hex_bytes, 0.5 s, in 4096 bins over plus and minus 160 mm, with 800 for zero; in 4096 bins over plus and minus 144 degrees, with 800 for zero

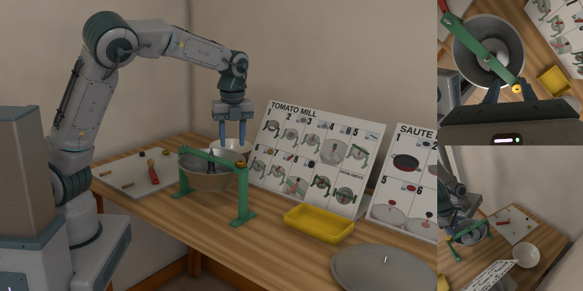R 38 427 1136, 1 100 1, 99 -1 15, 43. Camera 656, 0 36 93, 100 0 0

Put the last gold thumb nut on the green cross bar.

E7F5C782D8038015BD9B2
